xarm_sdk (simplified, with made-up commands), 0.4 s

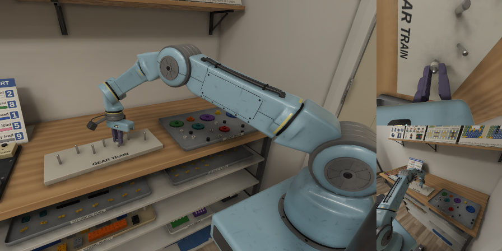R 650 350 52, -6 8 -100, 79 61 0, 15. Camera -67 413 455, 79 -42 -45, -47 -88 1
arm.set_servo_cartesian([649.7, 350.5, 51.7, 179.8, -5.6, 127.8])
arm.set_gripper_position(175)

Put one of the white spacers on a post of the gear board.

arm.set_servo_cartesian([649.8, 349.5, 34.9, 179.8, -5.6, 127.9])
arm.set_gripper_position(4)
